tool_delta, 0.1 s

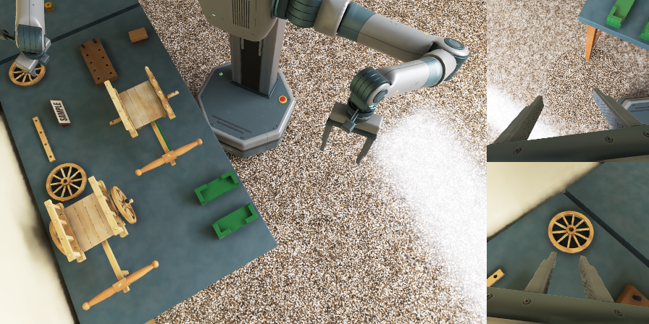R -779 1034 713, -49 85 20, 38 0 92, 46. L 293 916 330, -2 95 -30, -90 11 41, 100. Base. Camera 1136, 0 95 31, 100 0 0

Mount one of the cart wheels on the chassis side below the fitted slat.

R553504561514521481500 L500500500500500500500 B500500500
